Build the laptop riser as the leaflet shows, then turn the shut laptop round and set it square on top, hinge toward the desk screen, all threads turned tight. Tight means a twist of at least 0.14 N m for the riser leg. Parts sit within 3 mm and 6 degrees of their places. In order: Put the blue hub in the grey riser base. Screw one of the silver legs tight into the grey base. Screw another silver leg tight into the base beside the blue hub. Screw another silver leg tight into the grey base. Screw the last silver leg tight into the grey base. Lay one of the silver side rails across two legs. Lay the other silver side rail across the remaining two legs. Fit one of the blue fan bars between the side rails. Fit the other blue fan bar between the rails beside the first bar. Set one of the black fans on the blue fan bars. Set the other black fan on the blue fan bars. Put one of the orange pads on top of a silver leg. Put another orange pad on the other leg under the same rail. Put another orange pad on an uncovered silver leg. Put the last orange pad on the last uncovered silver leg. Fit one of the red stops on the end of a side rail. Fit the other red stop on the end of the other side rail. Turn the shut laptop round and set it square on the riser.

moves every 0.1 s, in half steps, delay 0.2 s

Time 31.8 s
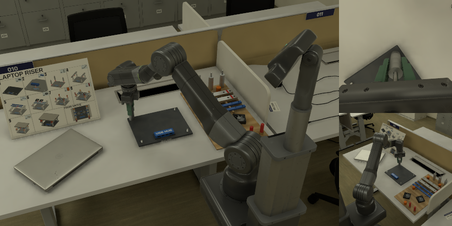C538 R445796628500600500529500596025e492688565

R502498499500454500500
R504498499500412500500
R504498499500392500500
R502498499500388500500
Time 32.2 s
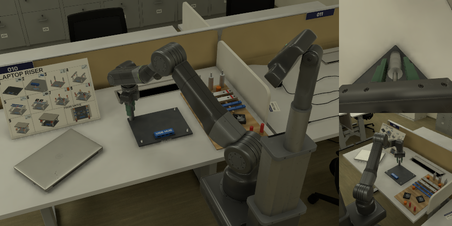C538 R445796628500600500532500595034e492688565

R502498499500388500500
R502498499500388500500
R502498499500388500500
R502498499500388500500
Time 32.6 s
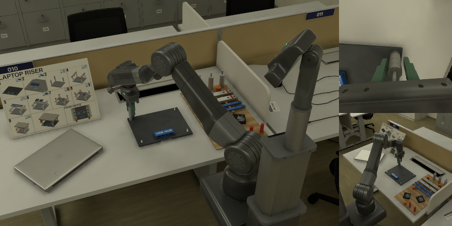C538 R445796628500600500453500589034e492688565

R501498497500390500500
R503498497500390500500
R504498499500388500500
R502498499500388500500
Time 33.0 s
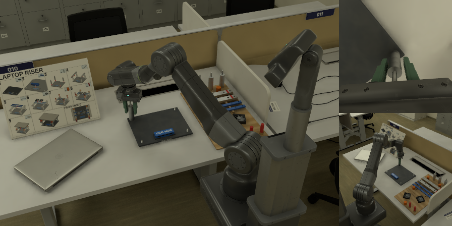C538 R445796628500600500403500526034e492688565

R502498499500388500500
R502498499500388500500
R502498499500388500500
R502498499500390500500
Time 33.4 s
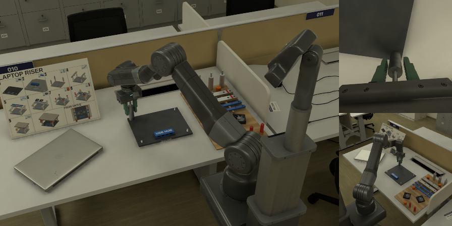C538 R445796628500600500422500437034e492688565

R502498499500390500500
R502498499500388500500
R504498499500388500500
R504498499500388500500
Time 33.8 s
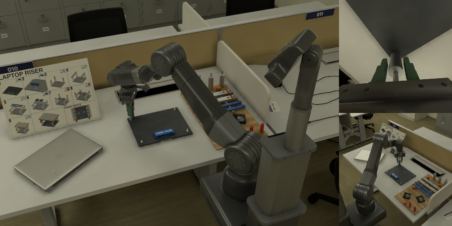C538 R445796628500600500493500400034e492688565

R502498499500388500500
R502498499500390500500
R501498497500390500500
R502498499500388500500
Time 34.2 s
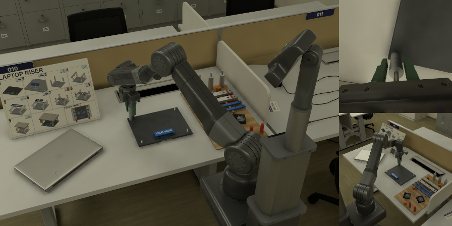C538 R445796628501600500569500428034e492688565

R502498499500388500500
R502498499498388501500
R502498499498388501500
R504498499501396502483
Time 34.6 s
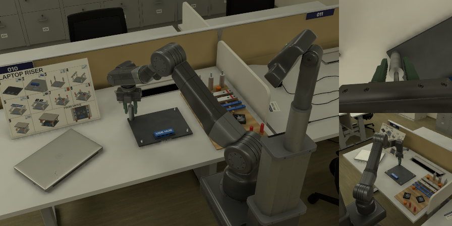C538 R445796628501600500600499502034e492688565

R504498499501432502500
R502496499500472500500
R502498499500492500500
hold
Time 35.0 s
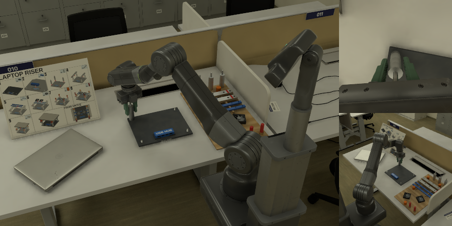C538 R445796628500600500582500558034e492688565

hold
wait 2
R501498497500548500500
R501498497500594500500
R501498497500610500500
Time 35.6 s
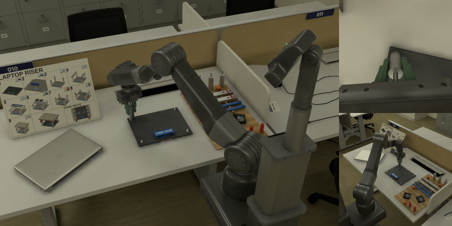C538 R445796628500600500580500560025e492688565

R501498497500612500500
R501498497500614500500
R501498497500614500500
R501498497500612500500
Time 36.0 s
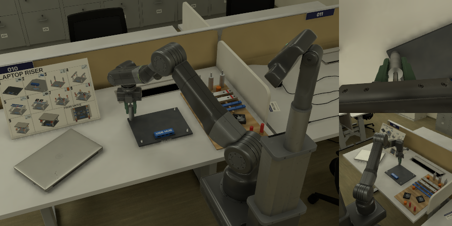C538 R445796628500600500600500490025e492688565

R499498498500612500500
R499498498500614500500
R499498498500614500500
R497498499500612500500
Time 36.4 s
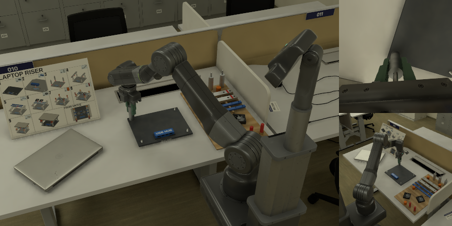C538 R445796628500600500560500420025e493688565

R497498499500612500500
R498498501500614500500
R498498501500614500500
R498498501500614500500
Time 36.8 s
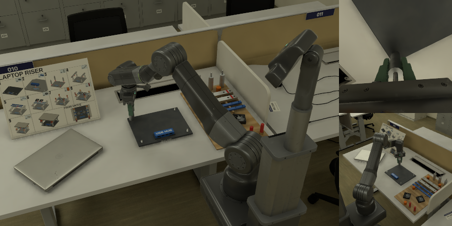C538 R445796628500600500480500402025e493688565

R498498501500612500500
R498498501500612500500
R499498503500614500500
R499498503500614500500
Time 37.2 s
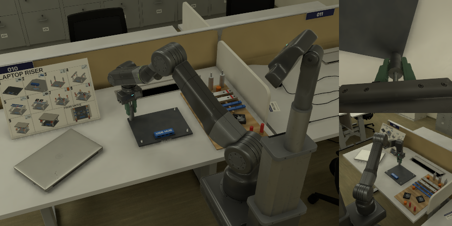C538 R445796627500600500420500441025e492688565

R501498502500612500500
R501498502500612500500
R501498502500614500500
R501498502500614500500
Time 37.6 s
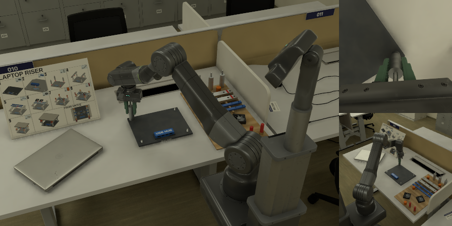C538 R445796627500600500404500529025e492688565

R503498501500614500500
R503498501500614500500
R503498501500612500500
R503498501500612500500
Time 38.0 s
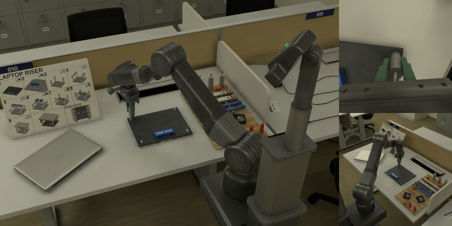C538 R445796627500600500458500591025e492688565

R503498501500604500510
R504498499500564500509
R504498499500512500500
R502498499500458500500
